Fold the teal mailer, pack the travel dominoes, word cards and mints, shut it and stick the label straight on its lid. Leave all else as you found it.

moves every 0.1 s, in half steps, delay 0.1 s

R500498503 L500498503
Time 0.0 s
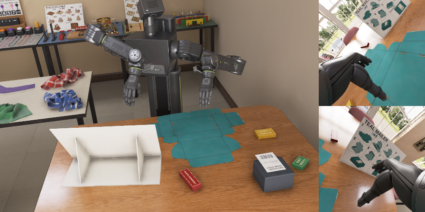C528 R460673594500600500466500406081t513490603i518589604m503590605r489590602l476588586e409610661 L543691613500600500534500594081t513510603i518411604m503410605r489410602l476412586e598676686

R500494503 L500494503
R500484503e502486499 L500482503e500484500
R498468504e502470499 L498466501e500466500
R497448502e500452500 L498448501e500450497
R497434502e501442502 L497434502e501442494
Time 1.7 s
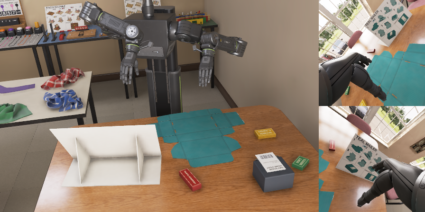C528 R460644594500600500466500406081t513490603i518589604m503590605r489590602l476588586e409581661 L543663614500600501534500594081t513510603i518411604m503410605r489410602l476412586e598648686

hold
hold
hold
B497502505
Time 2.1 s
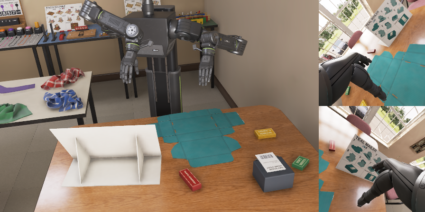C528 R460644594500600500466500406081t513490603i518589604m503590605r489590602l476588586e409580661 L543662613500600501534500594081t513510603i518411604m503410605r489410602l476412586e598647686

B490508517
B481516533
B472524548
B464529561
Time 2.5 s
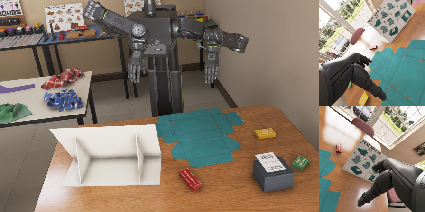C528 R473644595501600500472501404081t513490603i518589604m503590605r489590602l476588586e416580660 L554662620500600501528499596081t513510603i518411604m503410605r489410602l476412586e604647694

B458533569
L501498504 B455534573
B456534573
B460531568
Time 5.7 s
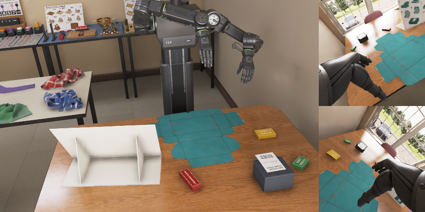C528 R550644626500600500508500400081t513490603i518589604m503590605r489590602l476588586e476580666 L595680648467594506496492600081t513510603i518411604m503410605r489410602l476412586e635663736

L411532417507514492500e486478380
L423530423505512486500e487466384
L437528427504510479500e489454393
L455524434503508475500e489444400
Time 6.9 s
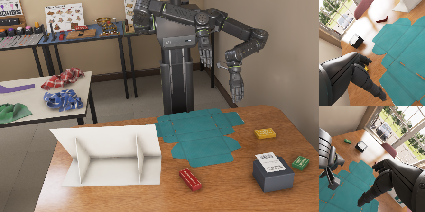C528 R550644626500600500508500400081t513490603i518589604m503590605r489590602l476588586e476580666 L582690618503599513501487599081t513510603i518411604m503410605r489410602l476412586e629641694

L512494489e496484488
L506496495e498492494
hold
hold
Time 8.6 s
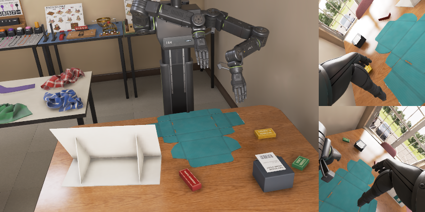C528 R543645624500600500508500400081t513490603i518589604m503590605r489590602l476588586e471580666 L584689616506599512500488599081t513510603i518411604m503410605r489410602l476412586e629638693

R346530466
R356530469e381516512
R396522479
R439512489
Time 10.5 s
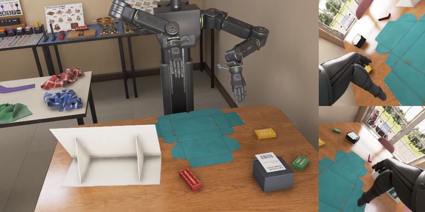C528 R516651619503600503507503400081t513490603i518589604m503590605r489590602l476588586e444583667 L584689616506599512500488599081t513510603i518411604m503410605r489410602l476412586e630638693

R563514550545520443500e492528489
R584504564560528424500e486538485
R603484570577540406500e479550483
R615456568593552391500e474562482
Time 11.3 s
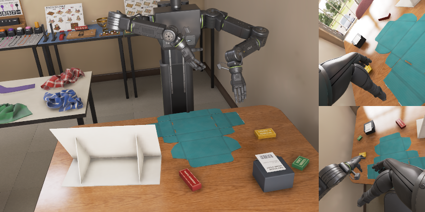C528 R548636634592520535506579439081t513490603i518589604m503590605r489590602l476588586e438598663 L584689616506599512500488599081t513510603i518411604m503410605r489410602l476412586e630638693

R488348381665604360500e456596498
R433376335673608361500
R380428305683612361500
R344504295703616358500
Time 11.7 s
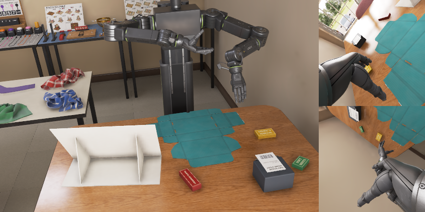C528 R543612610577448462556583502081t513490603i518589604m503590605r489590602l476588586e431611664 L584689616506599512500488599081t513510603i518411604m503410605r489410602l476412586e630638693

R324592312722618349500
R324674355730620343500
R333732413725622347500
R343758471706626361500
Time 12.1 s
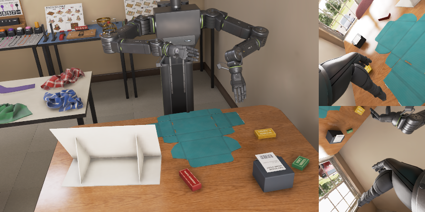C528 R517628583508498400599510508081t513490603i518589604m503590605r489590602l476588586e428623665 L583689616506599512500488599081t513510603i518411604m503410605r489410602l476412586e630638693

R348752518681628385500
R359726552656626414500
R377690573633616437500
R402650582609600455500
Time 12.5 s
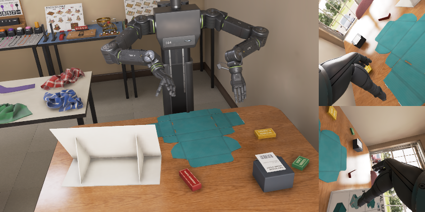C528 R493669586481585451571478433081t513490603i518589604m503590605r489590602l476588586e426638669 L583689616506599512500488599081t513510603i518411604m503410605r489410602l476412586e630638693

R425612580587582469500
R447578566564560482500
R467546545543540490500
R482524526
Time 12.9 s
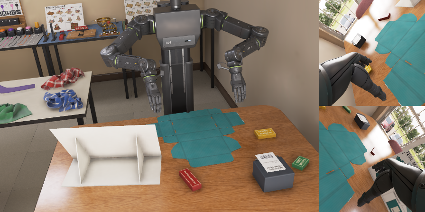C528 R481687599488599502534506406081t513490603i518589604m503590605r489590602l476588586e424644672 L583689616506599512500488599081t513510603i518411604m503410605r489410602l476412586e630638693

hold
hold
hold
hold
hold
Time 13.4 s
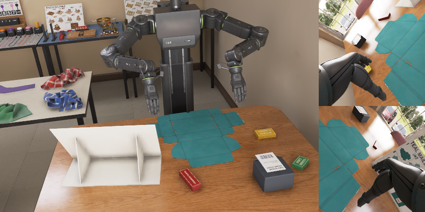C528 R480689601490599510528513405081t513490603i518589604m503590605r489590602l476588586e424644673 L583689616506599512500488599081t513510603i518411604m503410605r489410602l476412586e630638693

hold
hold
R501498502
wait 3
R500542503 L498542501500500497500
R500584503499500498500 L498582501
R500610503e516540508 L500610503
R500610500e518538507 L500610503
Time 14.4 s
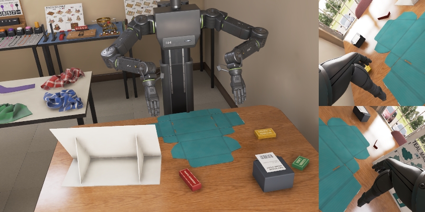C528 R480694601490599510528513405081t513490603i518589604m503590605r489590602l476588586e425646673 L583694616507599512499488599081t513510603i518411604m503410605r489410602l476412586e629640693

R501604502 L500604503
R500594503 L501594504
R500568503 L501568504
R500538503
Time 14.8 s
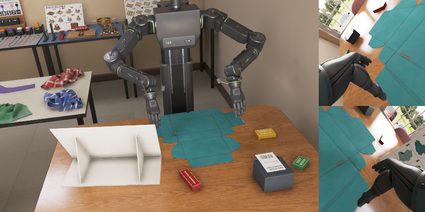C528 R480711601490599510528512405081t513490603i518589604m503590605r489590602l476588586e427652674 L583711616508599513499487599081t513510603i518411604m503410605r489410602l476412586e626647693

hold
hold
L498500501
hold
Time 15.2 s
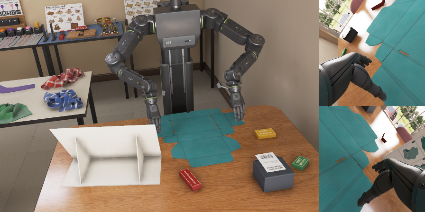C528 R481716601490599510528512405081t513490603i518589604m503590605r489590602l476588586e429654675 L584716616508599512499488599081t513510603i518411604m503410605r489410602l476412586e625650693

hold
R497522502 L496522501
R495546504 L494546502e483514491
R495560506 L492560503e478522491
R496556511500502500500 L493556508
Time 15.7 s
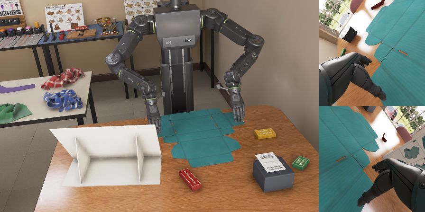C528 R480719601490599510528512405081t513490603i518589604m503590605r489590602l476588586e429655675 L583719616507599513499488599081t513510603i518411604m503410605r489410602l476412586e624651693

R497540530 L494538525500502500500
R497522555498504501500 L492522546
R495510579500504500500 L491510564500504500500
R495508596500506500500 L488506577500504500500
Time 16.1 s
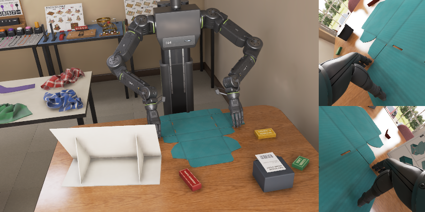C528 R480726604490599509527511404081t513490603i518589604m503592604r489590602l476588586e429659677 L582726619508599512500488599081t513510603i518411604m503408605r489410602l476412586e623653693

R493506603503506500500m501496501 L489506581502506499500m500503501
R493506603m501495502e453502544 L490506583503506500500m501505501
R494506595506504501500m501494502e461498537 L491504577
R493506583506504501500m501493502e469498531 L492504569504504502500m501506502
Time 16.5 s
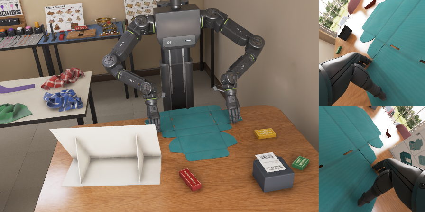C528 R479726619491599508524510403081t513490603i518590604m503593604r489590602l476588586e421660685 L581726630508599510503489599081t513510603i518410604m503407604r489410602l476412586e628654700

R495506566m501492502e478500524 L494504552m501506502
R495506549m501491502e485500516 L496504538504504499500
R497506530506502501500 L497504525504502499500m500506502
R499502518m500491502 L498500514504502499500m500507502
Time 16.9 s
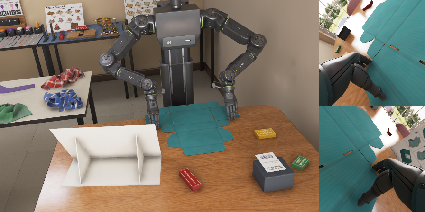C528 R479726630491599508523510403081t513490603i518590604m503592604r489590602l476588586e416660690 L580726639508599510505489599081t513510603i518410604m503408605r489410602l476412586e631653705

R500478510503500500500 L497476502503504500500
R504452512496500498500m500491502 L488452494502512499500m501508502
R523440543478498491500m500495501 L452448486496536498500m501503500
R547446585459496486500m500503499 L409462486489564498500m500497499e481490462
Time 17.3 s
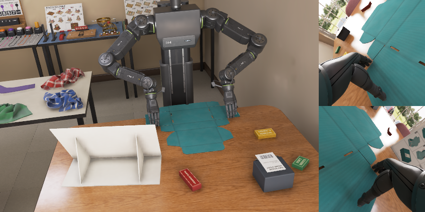C528 R479724632491599508522510403081t513489603i518589604m503585606r489590602l476588586e415659690 L579724640509599511507489599081t513510603i518411604m503414606r489410602l476412586e632652705

R568464626441494479500m500506499 L368486488484592499500m500495499
R583474653431494475500e492562592 L345502487482608499500
R590480665425492471500e510578603 L331510486479616499500
R596482669421492469500e528590619 L336512486479614499500
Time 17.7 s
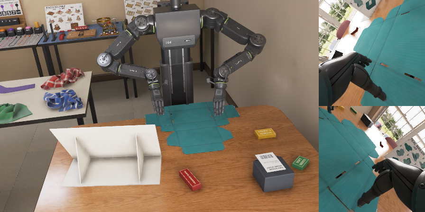C528 R488717646499598482524483405081t513489603i518589604m503589606r489590602l476588586e411663700 L562720638512599500546494589081t513511603i518411604m504411606r489410602l476412586e628652698

R597482670420492468500e545598652 L379508489484584499500
R593484665423492468500e558592669 L431504495490548500500
R568488626445494477500e547564638
R542492579468496487500
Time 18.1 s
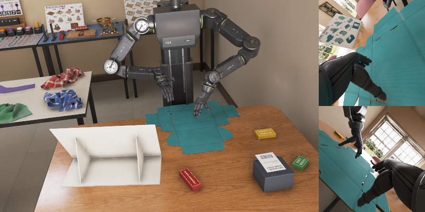C528 R503714670514582444522442421081t513489603i518589604m503589605r489590602l476588586e417677721 L541721635510599486583500556081t513511603i518411604m504411606r489410602l476412586e618651688

L500500500498502501500
L499500498
hold
hold
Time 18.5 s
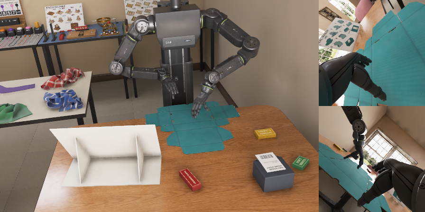C528 R508713679519572433520431431081t513489603i518589604m503589605r489590602l476588586e421681731 L540721635509598484584501553081t513511603i518411604m504411606r489410602l476412586e618651687

R512520506t500505501i500495501m500495500r500494500l500496502 L513516508
R523542507497498500500t500511501i500489501m500489500r500489500l500492504 L527534512500498500500
R529560508493498498500t500512501i500487501m500489500r500488500l500492504 L528542511
R528564507488498497500t500513500i500488500m500489500r500488500 L519538508
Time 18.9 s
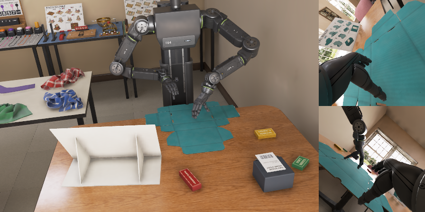C528 R509715679520572433520430431077t513494604i518583605m503584605r490584602l476584588e423683732 L542723635508598484584501554081t513511603i518411604m504411606r489410602l476412586e618652688

R522564506485498497500t500505500i500498500m500497500r500494500l501495502 L508530504
R520562500484498495500t500511500i500495500m500497500r500494500l501493502e542524506 L502524503
R515550474t500503500i500499500m500498500r500498500l500499500e538520504 L502524503
R511534449t500503500i500496500m500495500r500497500l500497501
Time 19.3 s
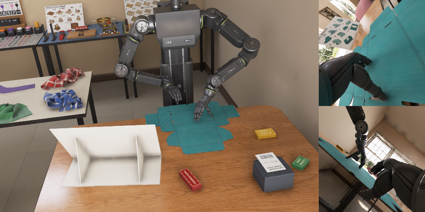C528 R514725680521566428519425437056t513506605i518574606m503576605r490573602l477576591e429687732 L544727636508598484584502554081t512511603i518411604m503410605r489410602l476412586e619654690

R507518450i500497500m500495500l500497500
R503504465t500512499i500494500m500498500 Lt503499501
R503478480506500501500t501526495i500487499m500495499
R502450483510502503500t500498500i500501500m500499500 Lt503498501
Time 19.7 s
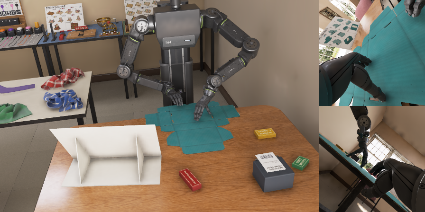C528 R515729673522564426519423439046t513511605i518569606m504571606r490571602l477572592e433688731 L544727636508598483584503554081t511512603i517411604m503411604r489410602l476412586e619654690

R503432475515502506500i500504500 Li501501500
R505426466520500507500t499483501i500507500 Lt504498501
R505430454529500508500t499491500
R506434442536500511500e495494461 Lt504497502m502500502
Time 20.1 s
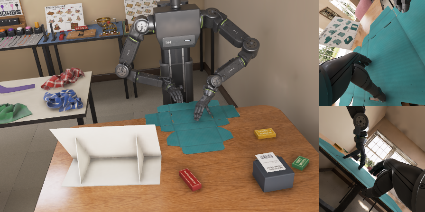C528 R515721670520569431520428433050t514507604i518569605m504570605r490571602l477572591e430687731 L544727636508598483584502554081t511512603i517411604m503410604r489410602l476412586e619654690

R509446433540500513500t498503500e506498442 Lt505497501i501501501
R512458423540498513500t498507500e517500427 Lm503500502
R514476419537498512500t498509500e523500422
R513492418533498510500t499510500e526498422
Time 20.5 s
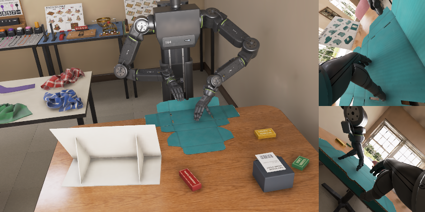C528 R516713660515584448524446419057t513501604i518570605m504570605r490570602l477572591e431687721 L544727636508598483584503554081t512510603i518410604m502410605r489410602l476412586e619654690

R510508424526498508500t499512500 Lt505498501
R506520432519500505500t500512500 Lt506498501
R505526444514500505500t500512500 Li501502501m504501501
R504530452510500503500t501510500 L502524503t505498501
